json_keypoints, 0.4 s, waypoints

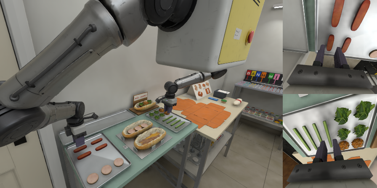R 295 -258 75, 0 0 -100, 100 -3 0, 20. L 381 330 58, 0 0 -100, -100 0 0, 30. Camera -201 462 514, 69 -63 -35, -66 -75 4
{"right": {"points": [294.2, -257.2, 195.3, 274.7, -256.9, 75.2, 314.3, -258.2, 75.4]}, "left": {"points": [381.3, 329.8, 177.9, 356.0, 329.8, 58.0, 405.5, 330.0, 57.8]}}

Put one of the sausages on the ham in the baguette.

{"right": {"points": [293.9, -257.7, 195.4, 274.4, -257.5, 75.3, 313.9, -258.8, 75.4]}, "left": {"points": [380.6, 329.0, 139.6, 355.3, 328.8, 19.7, 404.9, 329.1, 19.5]}}
